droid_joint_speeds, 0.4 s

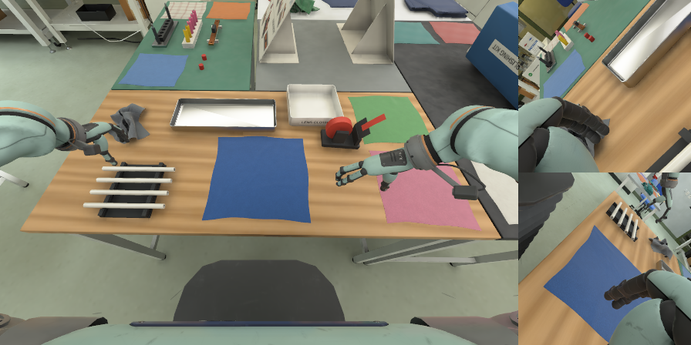R joints 21 84 -16 132 124 -71 -16, 338 -237 952, 0 0 -100, 17 98 0, 81, tips 13 -10 103, 18 89 104, 3 90 105. L joints 17 90 -17 123 77 -66 65, 449 374 938, -1 0 -100, -100 0 1, 64, tips 13 -1 105, 18 -77 106, 3 -78 105. Torso joints 240. Base. Head 0 52. Camera 133 0 1349, 51 0 -86, 0 -100 0

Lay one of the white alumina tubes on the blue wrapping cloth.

[0.00, 0.00, 0.00, 0.00, 0.00, 0.00, 0.00, 0.00, 0.000, 0.000, 0.000, 0.000, 0.000, 0.000, 0.000, 0.000, 0.000, -0.03, -0.12, -0.07, -0.02, -0.17, 0.01, 0.02, 0.47, 0.000, -0.011, 0.001, 0.000, 0.010, 0.001, 0.000, 0.013, 0.000, 0.000, 0.000, 0.000, 0.000, 0.00, 0.00]
